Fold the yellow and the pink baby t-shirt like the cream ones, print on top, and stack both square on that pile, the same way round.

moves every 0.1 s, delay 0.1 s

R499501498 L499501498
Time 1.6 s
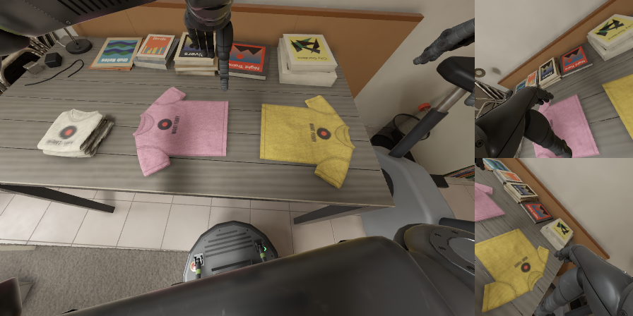C562 R596544316500600500481500598096t515488623i521606624m504606625r487607622l472604602e623514218 L490554336499600501520501402096t515512623i521394624m504394625r487393622l472396602e417520287 E488552

L499500498 B499504497
B496514490
B492528479
B489541470
B486553462
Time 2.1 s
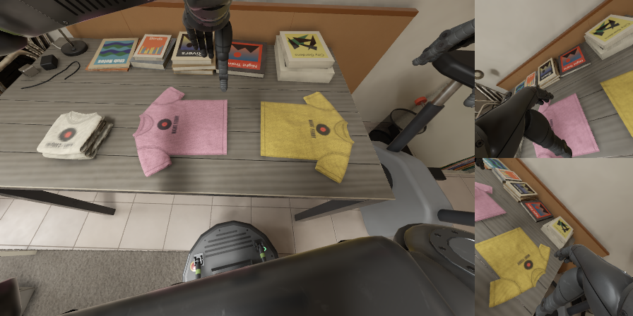C563 R595544315500600499480501598096t515488623i521606624m504606625r487607622l472604602e623514215 L490554335500600500520500402096t515512623i521394624m504394625r487393622l472396602e416520284 E488552

B483562458
B480563458
B480558460
B483552461
B486546462
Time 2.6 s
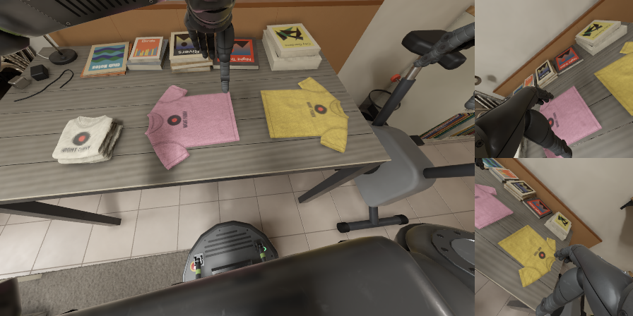C561 R597543318500600501481499598096t515488623i521606624m504606625r487607622l472604602e626516223 L491554337500600502520502402096t515512623i521394624m504394625r487393622l472396602e420522292 E488552

B490536469
B496522481
B501509491
hold
hold
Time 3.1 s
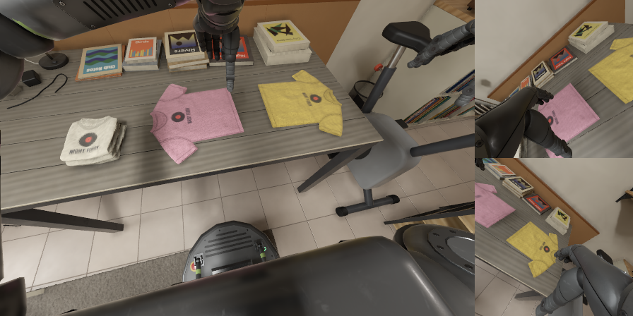C561 R599546321500600500480500598096t515488623i521606624m504606625r487607622l472604602e627517225 L494556340499600500520500402096t515512623i521394624m504394625r487393622l472396602e424523293 E488552

hold
hold
hold
hold
hold
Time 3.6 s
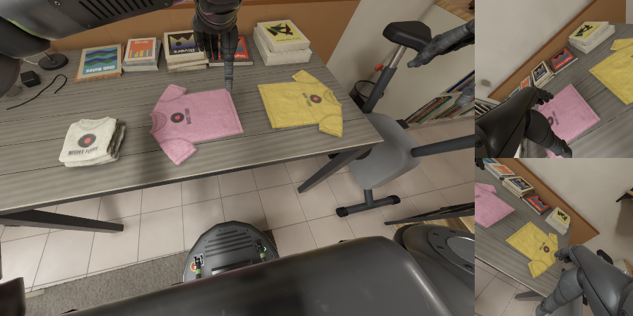C561 R598545320500600500480500598096t515488623i521606624m504606625r487607622l472604602e627517225 L493556340500600500520500402096t515512623i521394624m504394625r487393622l472396602e423523292 E488552

hold
hold
hold
R493503501t500502501i500498501m500497500r500497500l500498501 L495501497t500498501i500502501m500503500r500503500l500502501
R486506503t500508501i500492501m500492500r500492500l500494503 L491501496t500492501i500508501m500508500r500508500l500506503
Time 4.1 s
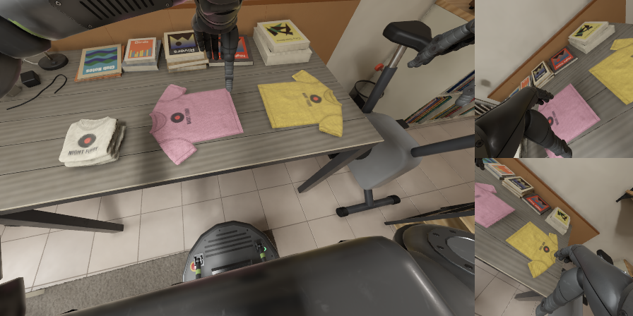C561 R598546321500600500481500598096t515488623i521605624m504606625r487606622l472604603e627517225 L493556339499600500520500402096t515512623i521395624m504394625r487394622l472396603e422523292 E488552

R477509506t500511501i500489501m500488500r500488500l500492504 L486502494t500489501i500511501m500512500r500512500l500508504
R472511508t500512500i500487500m500488500r500488500 L483503493t500488500i500513500m500512500r500512500
R466515510t500512500i500489500m500488500r500488500l501495502 L480504492t500488500i500511500m500512500r500512500l501504502
R464517511t500512500i500489500m500488500r500488500l501493503 L478506491t500488500i500512500m500512500r500512500l501507503
R463518511t500514500i500488500m500488500r500488500l500488503 L478507490t500486500i500512500m500512500r500512500l500512503
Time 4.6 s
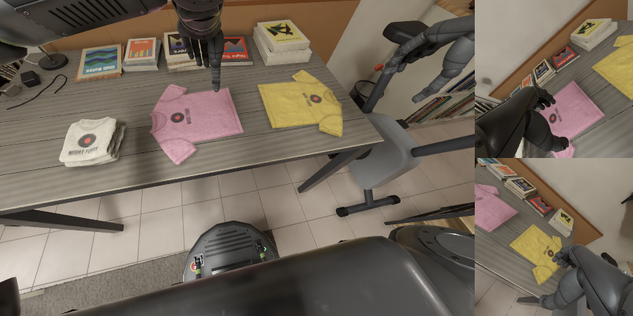C561 R586551325500600500480500598069t515505624i521588625m504589625r488589622l472595607e627514231 L486557337500600500520501402069t515495624i521412625m504411625r488411622l472404607e416524291 E488552

R463518511t500502500i500499500m500500499r500495500l500490502e494487526 L479509490t500496500i500501500m500501500r500505500l500510502
R463519510t500510500i500496500m500498500r500496500l500491500e491484526 L481510490t501485499i500506500m500503500r500505500l500509500
R464519510t500501500m500497500l500500499e488482527 L481511490t500498500i500504500m500504500r500504500l500501500
R464520510t500503500i500495500r500496500l500497500e486480528 L481512490t500498500m500505500l500504500
R465520510t500501500i500497500m500495500 L481513490t499499500i500502500m500501500
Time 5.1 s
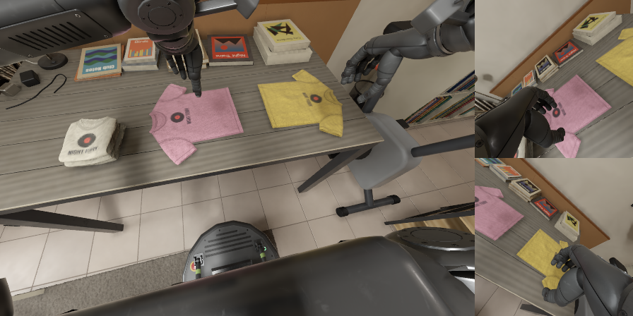C562 R566561331500600499480501598049t515515624i521579626m504580625r488579622l472583609e622505248 L475562332500600500520501402046t516482624i521423626m504421625r488422622l472418609e404528286 E488552

R465521509t501512498i500494499m500498499 L482515490t500485498i500508499m500503499
R465522509t500501500i500499500m500498500 L483516490t500501500i500500499m500502500
R465522509l500499500 L484517490i500498500e483505490
R466522508501500500500 L484517490
R466523508e477494536 L485518490
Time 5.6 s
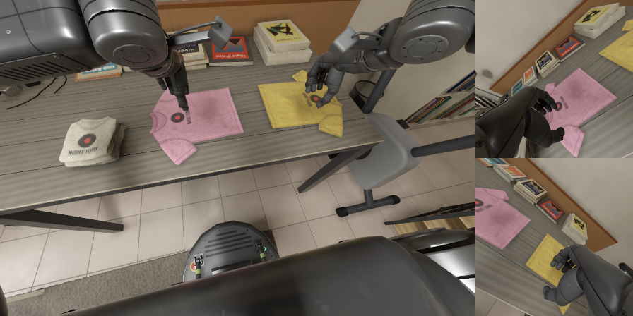C561 R551570336500600499480501598044t515518624i521576626m504577625r488577622l472580609e613497261 L468569328500600500520501402043t515481624i521424625m504423625r488423622l472421609e397532283 E488552

R466524507e484507539 L486518490
R467524508e487514540 L487518490
R468523508e486516539 L487519490
R467524507e485518539 L487520490
R467524506e483521538 L488520490
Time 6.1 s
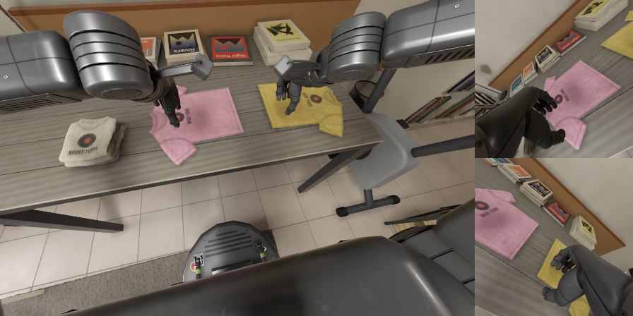C562 R533583341500600500480500598045t515517624i521577626m504577625r488577622l472579609e601501285 L460579323500600500520500402045t515483624i521423625m504423625r488423622l472421609e389537277 E488552

R468525506e482523536 L489522491500500499500
R469526506e482525534 L490525491
R469527506e482527532 L490530490
R470528506e477524529 L491532490
R470529506e472519526 L492535490
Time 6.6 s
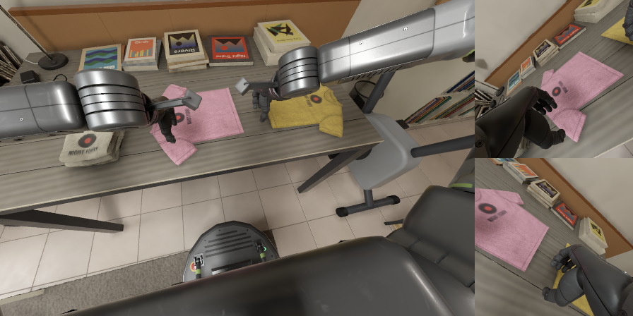C562 R517596344500600500480500598045t515517624i521577626m504577625r488577622l472579609e591514303 L455592318500600500520500402045t515483624i521423625m504423625r488423622l472421609e383545272 E488552

R471528505 L493536490
R473527504e473518520 L493536491
R476526503e484531518 L494534491e496510494
R482521503e494536514 L496527493e497511495
R488515502e497532510 L498519495
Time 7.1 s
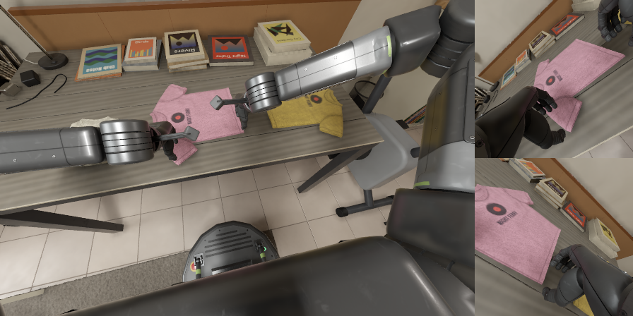C561 R504609347501600500480500598045t515517624i521577626m504577625r488577622l472579609e580527314 L452608315500600500520500402045t515483624i521423625m504423625r488423622l472421609e381553269 E488552

R494508501e501515504 L499511497
Re501505501
hold
hold
hold
hold
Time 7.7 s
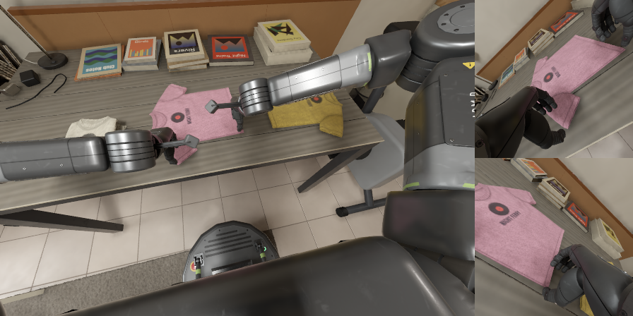C562 R503610347500600500480500598045t515517624i521577626m504577625r488577622l472579609e580532315 L452611314500600500520500402045t515483624i521423625m504423625r488423622l472421609e380555268 E488552

hold
R500501498
R500501498500499500500
hold
hold
R505497501
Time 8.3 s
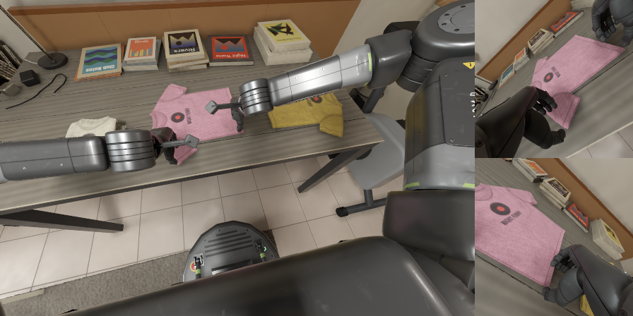C562 R503611347500600500479500598045t515517624i521577626m504577625r488577622l472579609e580532315 L452611314500600500520500402045t515483624i521423625m504423625r488423622l472421609e380555268 E488552

R510493502
R517488503
R521485504
R525482505
R528480506
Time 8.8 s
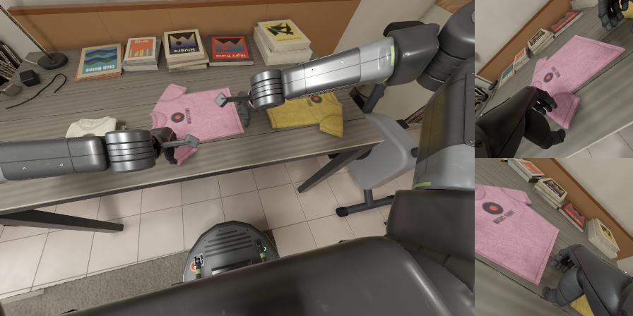C562 R511604349500600500480500598045t515517624i521577626m504577625r488577622l472579609e589528310 L452610314500600500520500402045t515483624i521423625m504423625r488423622l472421609e380555268 E488552

R527481506
R524482505e519484483
R519486504e514486486
R513490503500501500500e511488489
R507496501
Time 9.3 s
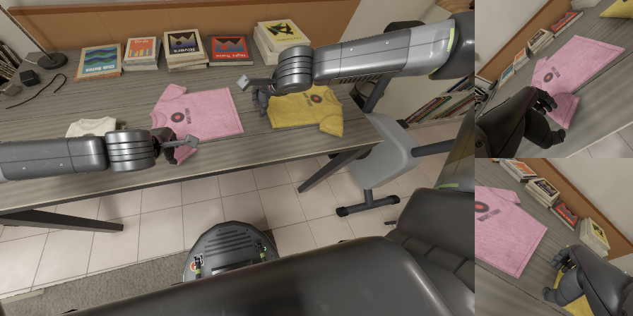C562 R521596352500600500480500598045t515517624i521577626m504577625r488577622l472579609e597524304 L452610314500600500520500402045t515483624i521423625m504423625r488423622l472421609e380555268 E488552

R503499500500500500500
R500500499
hold
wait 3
R502501499
R505501500500501500500
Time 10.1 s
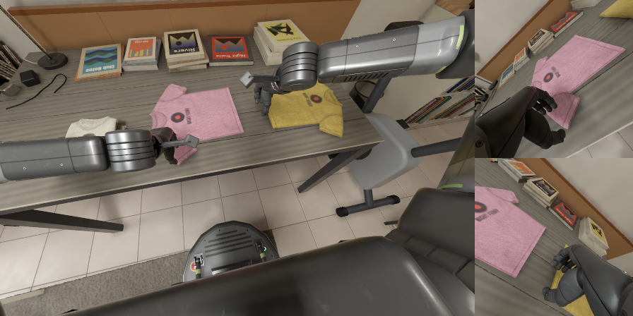C562 R522595352500600500480500598045t515517624i521577626m504577625r488577622l472579609e598523302 L452611314500600500520500402045t515483624i521423625m504423625r488423622l472421609e380555268 E488552

R510500501500502500500
R515499502500503500500e507494492
R520499502500504500500e510492489
R525498503499505501500e513492486
R530498502499506501500e516493483
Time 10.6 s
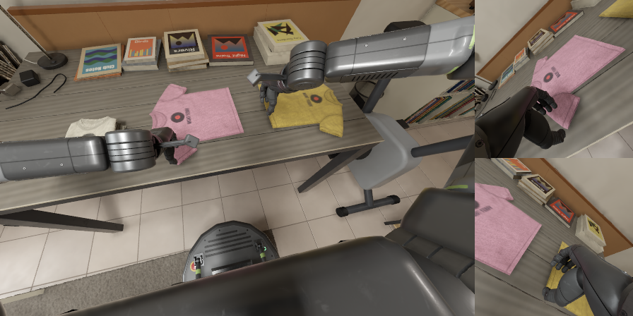C562 R528595353500600500483500599045t515517624i521577626m504577625r488577622l472579609e601521300 L452610314500600500520500402045t515483624i521423625m504423625r488423622l472421609e380555268 E488552

R534499502499507502500e517494481
R536500500498508502500e521496478
R538500499498509504500e522496475
R539501496498509505500e523499473
R540502494497510506500e525502470
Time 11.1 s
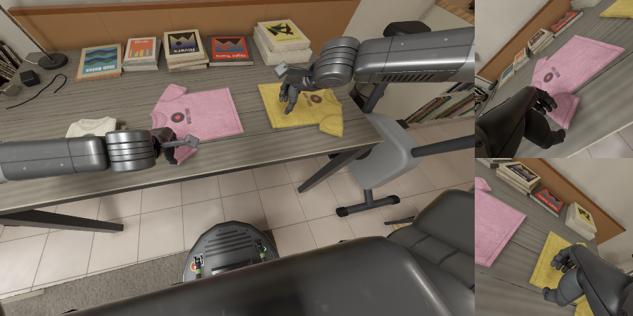C562 R547594354494600497498503600045t515517624i521577626m504577625r488577622l472579609e613520287 L452611314500600500520500402045t515483624i521423625m504423625r488423622l472421609e380555268 E488552

R538505491497510508500e523505470
R536507490497510510500e524510468
R531508488497510511500e523513468 L500500500
R527509488497509511500e522521470
R521510488498509512500e520524471
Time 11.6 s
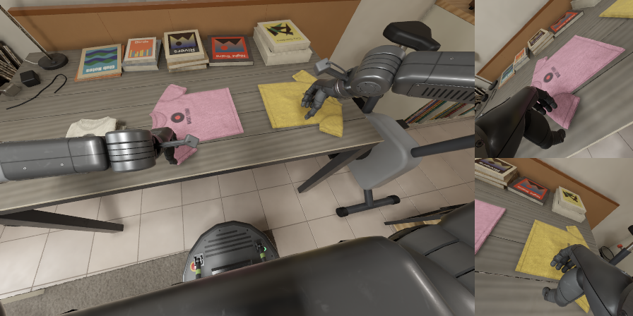C561 R564597349477597494514509599045t515517624i521577626m504577625r488577622l472579609e625527272 L452611314500600500520500402045t515483624i521423625m504423625r488423622l472421609e380555269 E488552

R516510489498508512500e517528474
R510509491499506511500e514530477
R504508494499505510500e510534483
R497507496499504509500e508537487
R491507498500502509500e504539494
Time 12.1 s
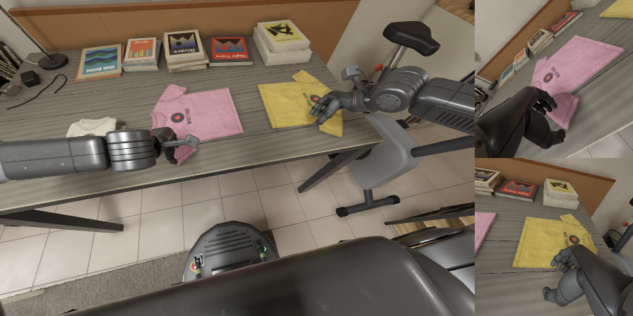C561 R569601345458591496523515596045t515517624i521577626m504577625r488577622l472579609e632544261 L452611314500600500520500402045t515483624i521423625m504423625r488423622l472421609e380555269 E488552

R484506500500500508500e500540498 Le499497500
R478505501500498508500e496540505
R469503503500496507500e493537512
R463503503500494506500e489537517
R460502502501493504500e486531522
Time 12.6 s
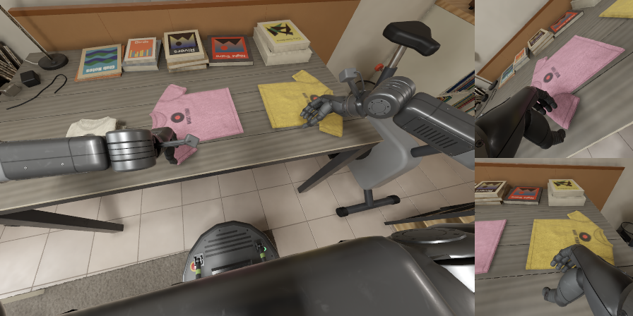C561 R560603346447584494519518596045t515517624i521577626m504577625r488577622l472579609e631560262 L452611314500600500520500402045t515483624i521423625m504423625r488423622l472421609e380555269 E488552

R457502501501492502500e484526525
R457502500501492500500e482520528
R458501500501491498500e480514531
R459503499501491495500e479509533
R461502499502492493500e479503533
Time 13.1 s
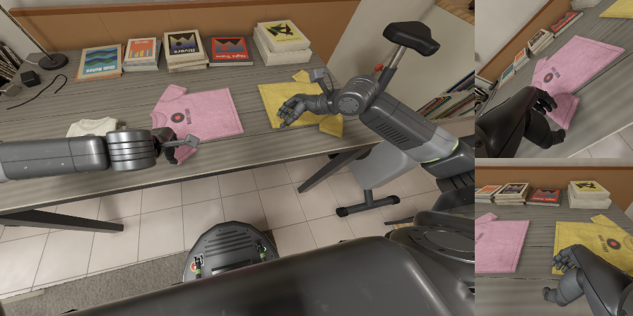C561 R538604346447584487503518598045t515517624i521577626m504577625r488577622l472579609e621574278 L452611314500600500520500402045t515483624i521423625m504423625r488423622l472421609e380555269 E488552

R464501498503492492500e479498532
R466500497504492491500e479494532
R469499498505493490500e479491531
R473497499506493489500e479487529
R476496499507494489500e479485527
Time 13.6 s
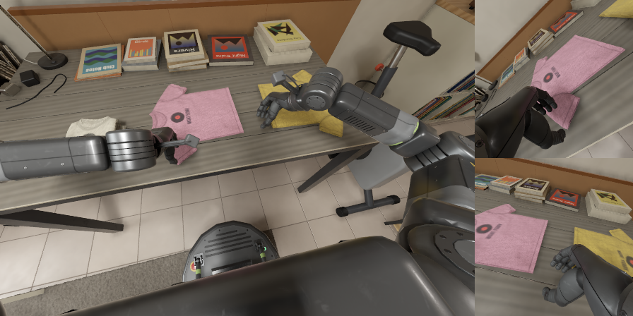C562 R521604346462592486493512599045t515517624i521577626m504577625r488577622l472579609e610571293 L452610314500600500520500402045t515483624i521423625m504423625r488423622l472421609e380555268 E488552

R480495499507495489500e481483524
R482495500507495490500e481482522
R485494502507495490500e483480519
R488495502507496490500e484480517
R491494502507497491500e485481515
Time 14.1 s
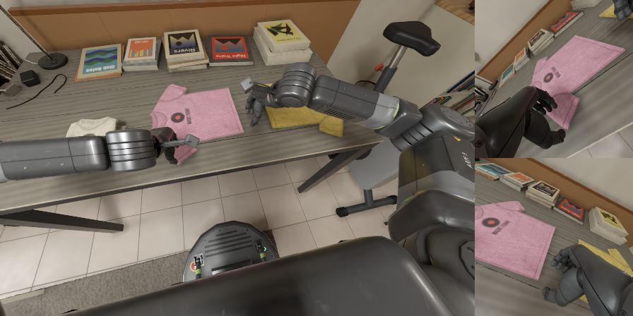C561 R513602347481598495485502599045t515517624i521577626m504577625r488577622l472579609e601563304 L452611314500600500520500402045t515483624i521423625m504423625r488423622l472421609e380555268 E488552

R493494502507498492500e487482513
R495494502507498492500e489483510
R496495501506498493500e490484508
R497495501505499495500e492486506
R498498501503499496500e493489505
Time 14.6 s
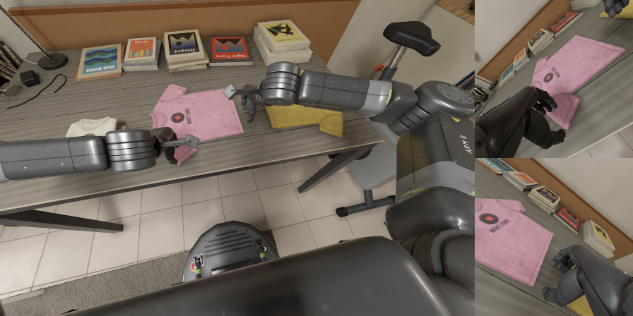C561 R510599349495600505481494598045t515517624i521577626m504577625r488577622l472579609e596556309 L452611314500600500520500402045t515483624i521423625m504423625r488423622l472421609e380555269 E488552

R498498501503499497500
R499499501
hold
hold
hold
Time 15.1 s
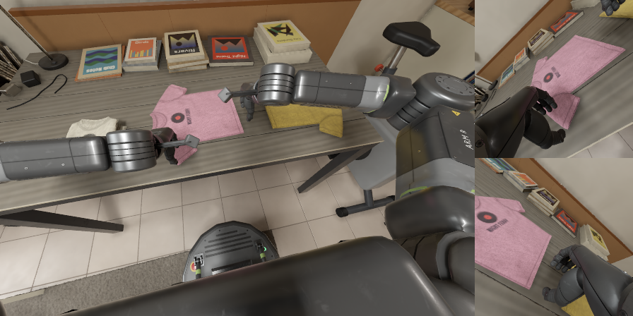C561 R510598350498600509480491598045t515517624i521577626m504577625r488577622l472579609e595554310 L452611314500600500520500402045t515483624i521423625m504423625r488423622l472421609e380555268 E488552

R498504498 L500501500
R494507498 L500501501
R490513497 L500502502
R488516498 L500503503
R488520497e488505506 L500505504500499501500
R489522497 L500506504
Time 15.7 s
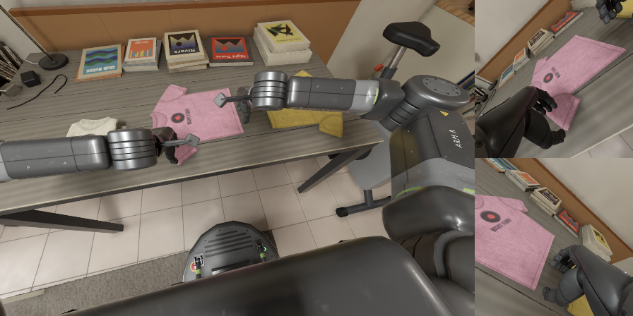C561 R506603349498600508480491598045t515517624i521577626m504577625r488577622l472579609e591557312 L452611316500600500520500402045t515483624i521423625m504423625r488423622l472421609e381556269 E488552

R492523498 L500507505
R494523498500500499500 L500508505
R497523498 L499511505
R499521499 L499513504
R501517500 L499512503
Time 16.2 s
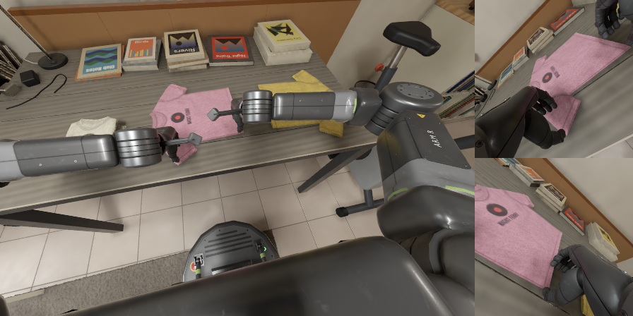C562 R503614348499600508480492598045t515517624i521577626m504577625r488577622l472579609e587563312 L452615318499600500521500402045t515483624i521423625m504423625r488423622l472421609e382558270 E488552

R501512499 L500510502
R500507499 L500506501
R500503499
hold
hold
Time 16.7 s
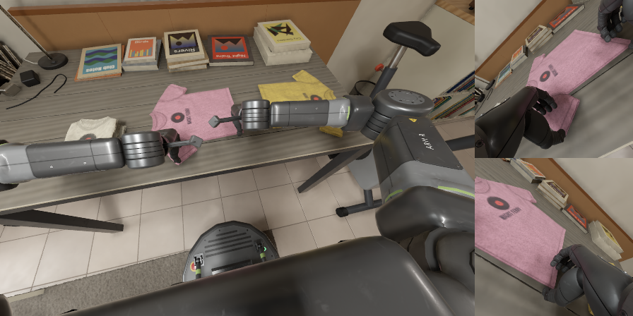C562 R503618348499600508480492598045t515517624i521577626m504577625r488577622l472579609e587565312 L452619319500600500521500402045t515483624i521423625m504423625r488423622l472421609e382560270 E488552

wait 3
L500501499
hold
hold
R499504499 L501504499
R497506500 L501506499
L500506499
R499502500
hold
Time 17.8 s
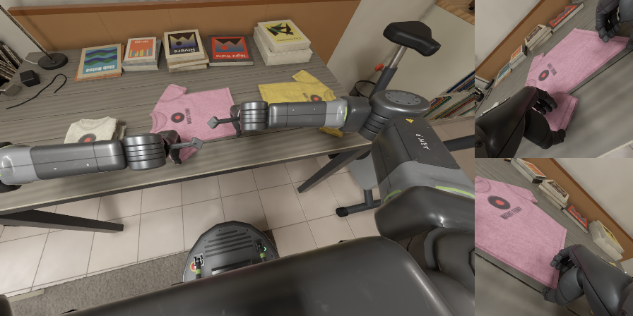C562 R502620349499600508480492598045t515517624i521577626m504577625r488577622l472579609e587565312 L452620319500600500521500402045t515483624i521423625m504423625r488423622l472421609e382561270 E488552

hold
R500503499 L501502500
R500505499 L500504500
hold
L500502499
hold
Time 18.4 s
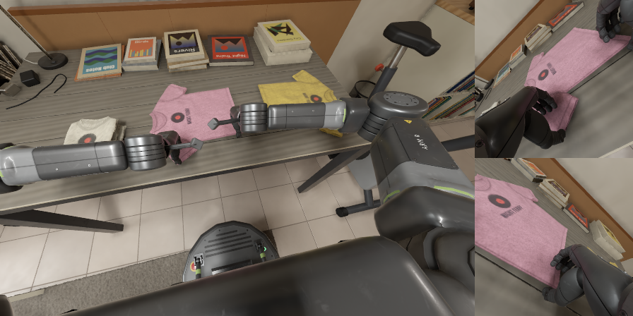C561 R502621348499600508480492598045t515517624i521577626m504577625r488577622l472579609e586566312 L452621319500600500521500402045t515483624i521423625m504423625r488423622l472421609e382561270 E488552

hold
R501502499 L500502499
R501503499 L500503499
L500503499
hold
R500501500
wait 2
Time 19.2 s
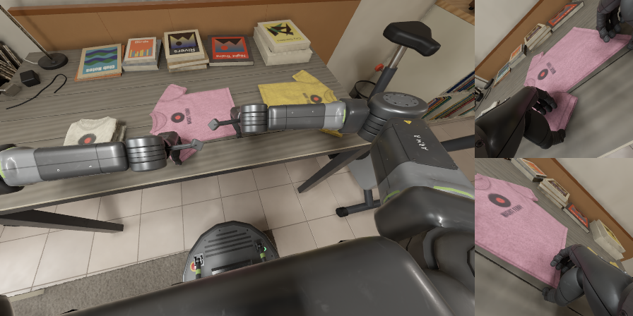C561 R502622349499600508480492598045t515517624i521577626m504577625r488577622l472579609e586566312 L452622319500600500521500402045t515483624i521423625m504423625r488423622l472421609e382562270 E488552

R500503499 L500502500
R500504499 L500504500
hold
hold
R500505499 L500504500
R500506499e500497501 L500505500m500499500
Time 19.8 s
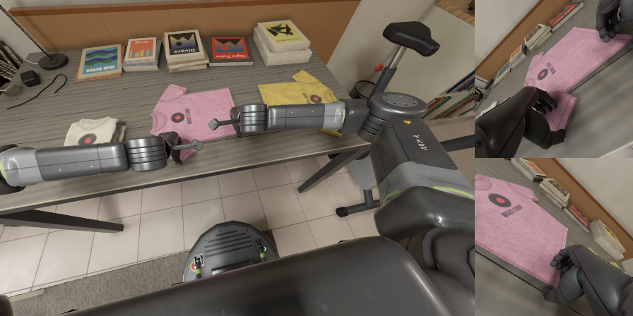C561 R502622349499600508480492598045t515517624i521577626m504577625r488577622l472579609e586567312 L451622320499600501521501402045t515483624i521424625m504424625r488423622l472421609e382562270 E488552

hold
hold
hold
R501505500498500500500t501505500i500494500m500495500r500495500l500496500 L500503499t500495500i500504500m500504500r500505500l500504500
R501503500495500499500 L500502499
R500503501494501499500i500494500m500495500r500495500l500496500 Li500505500r500505500l500504500
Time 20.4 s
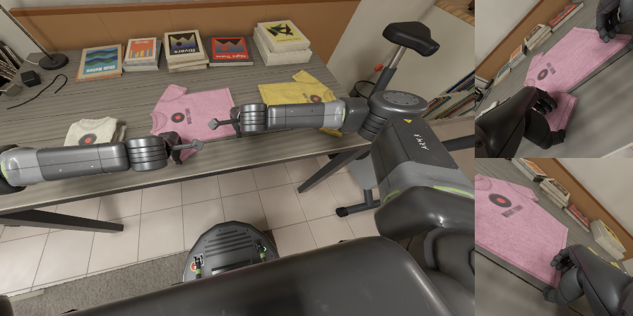C561 R502622349499600507480493598044t514517624i521576626m504576625r488576622l472578609e586566313 L451622320500600501521501402044t515483624i521424625m504424625r488424622l472422609e383562270 E488552

R500502501495500499500t500504500i500494500m500495500r500495500l500495500 L500502499t500496500i500505500m500504500r500505500l500504500
Rt500504500i500494500m500495500r500495500 Lt500496500m500504500r500505500l500505500
R501502498499500499500i500494500m500495500r500495500l500495500 Li500505500r500505500l500505500
Rt500504500i500494500m500495500r500495500l500495500 Lt500496500i500505500m500504500r500505500l500505500
Rt500504500i500494500m500496500r500495500l500495500 Lt500496500m500504500r500505500l500505500
